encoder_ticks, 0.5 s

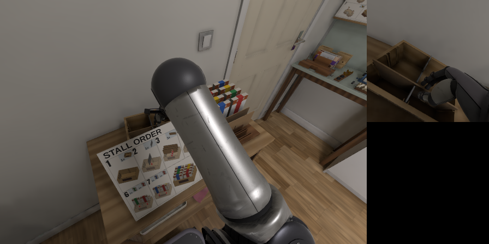R joints 128 -7 -14 93 78 -25 -47, 576 -147 111, -12 37 -92, 95 -23 -21, 13, tips 12 26 105, 20 51 106, 5 51 105, -8 35 49. Torso joints 818. Base. Head -29 49. Camera 120 -39 649, 58 -32 -75, -48 -88 0
3503,1967,1888,3102,2932,1767,1510,13,12,26,105,20,51,106,5,51,105,-8,35,49,818,0,0,2048,1722,2602

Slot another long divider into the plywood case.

3524,1954,1875,3109,2913,1748,1539,14,13,26,105,20,52,105,5,52,105,-8,34,55,818,0,0,2048,1722,2602
